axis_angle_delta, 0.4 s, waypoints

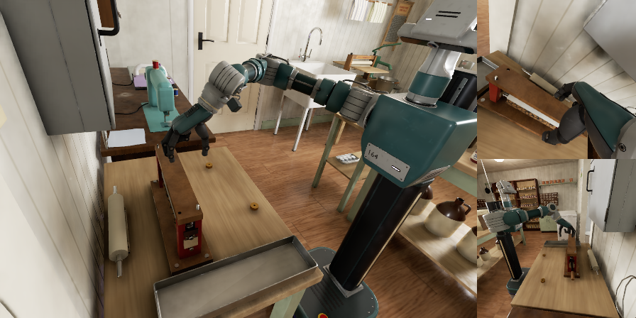R 624 -203 979, 0 1 -100, 100 -2 0, 77, tips 15 1 124, 24 93 125, 6 93 125, -10 40 66, -21 39 60. Base. Camera 765 343 1339, -40 -74 -55, -90 42 10

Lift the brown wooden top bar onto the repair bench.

position: 3.6 0.3 0.3; rotation: -0.15 -0.44 0.89 0.9; gripper: 7.6; thumb: 0.0 0.0 0.0; index: 0.0 0.0 0.0; middle: 0.0 0.0 0.0; ring: 0.0 0.0 -0.1; little: 0.0 0.0 -0.1
base: 0.0 0.0 0.0
